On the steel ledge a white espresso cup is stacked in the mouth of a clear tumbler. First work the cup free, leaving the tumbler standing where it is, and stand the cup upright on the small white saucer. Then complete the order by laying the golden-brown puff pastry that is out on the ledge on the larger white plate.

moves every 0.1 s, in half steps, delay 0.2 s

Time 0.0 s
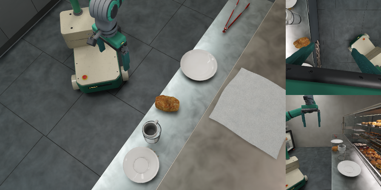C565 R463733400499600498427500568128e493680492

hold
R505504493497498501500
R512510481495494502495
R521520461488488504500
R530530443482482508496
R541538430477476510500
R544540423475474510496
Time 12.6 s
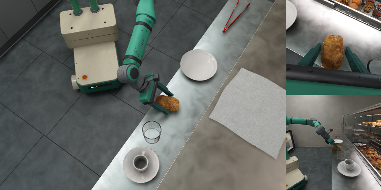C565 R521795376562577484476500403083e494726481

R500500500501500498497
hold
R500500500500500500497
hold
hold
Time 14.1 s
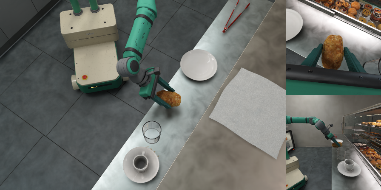C565 R522783378562577485475500403071e496719483

hold
R509500510
R521500525500502500500
R538498546e517490556
R551496564498504499500
R559496576500506500500
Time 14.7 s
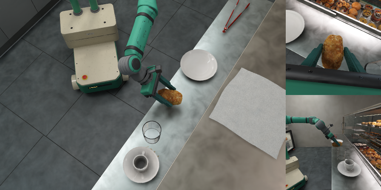C565 R525783382562577484475500403071e498719490

R564498580
R565498582500504500500
R567496583500506500500
R567496583
R563500582500504500500
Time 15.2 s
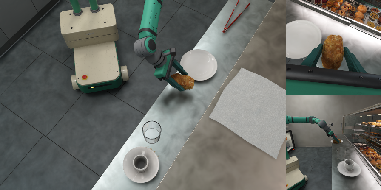C565 R542783403562577481470500404071e502717515

R562510579500504500500
R558520573500504500500e494504573
R548532559500504500500
R536540546
R519540524
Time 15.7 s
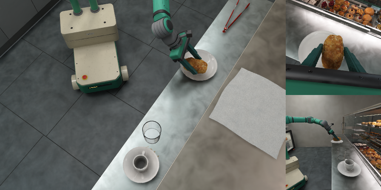C565 R559786424561577478466500406071e501718536

R503528508
R500514500
hold
hold
R498502499500502500526
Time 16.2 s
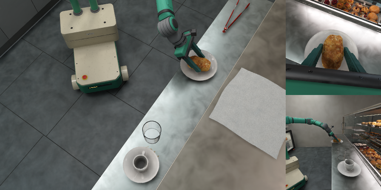C565 R562793429560577478466500406071e500722538

hold
R500500500500500500500
hold
R500498500
R493488502
R487476506
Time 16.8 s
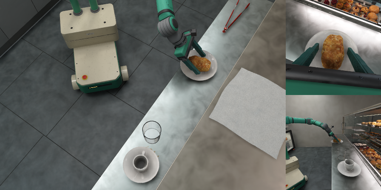C565 R562793429560577478465500406097e500722538

R477458509
R470442510
R461430513
R456426515e496446522
R456428515
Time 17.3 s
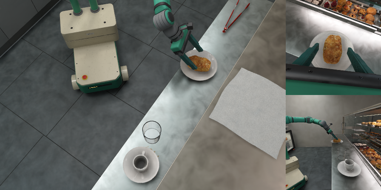C565 R555781431561576478465500406097e500715543

R460436515
R470452510
R481468506
R490484503
hold
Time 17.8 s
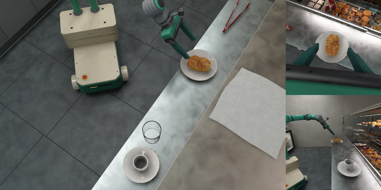C565 R546765435561576478465500406097e498705547

hold
hold
hold
hold
hold
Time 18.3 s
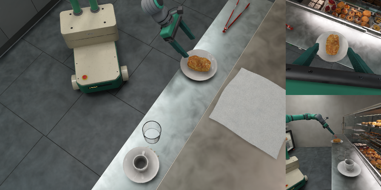C565 R546765435560577478465500406097e498704547

hold
hold
hold
hold
hold
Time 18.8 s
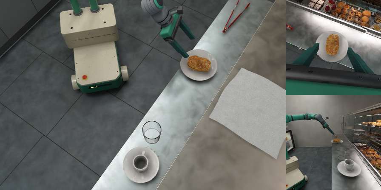C565 R546765435560577478465500406097e498704547

done
